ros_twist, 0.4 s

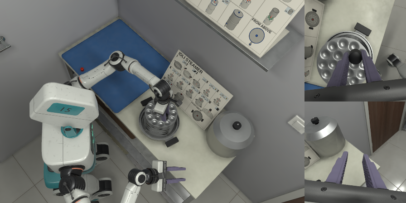R 554 -256 1099, 84 5 -54, -16 -93 -34, 38. L 528 55 1090, 15 -10 -98, -53 -85 0, 31. Base. Camera 290 -518 2394, 12 45 -88, 99 -15 6

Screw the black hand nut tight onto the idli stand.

right_twist: {linear: {x: 0.000, y: 0.000, z: 0.000}, angular: {x: 0.00, y: 0.00, z: 0.00}}
right_gripper: {position: 0.038}
left_twist: {linear: {x: -0.070, y: 0.150, z: -0.027}, angular: {x: 0.18, y: 0.31, z: 0.25}}
left_gripper: {position: 0.000}
cmd_vel: {linear: {x: 0.000, y: 0.000}, angular: {z: 0.000}}
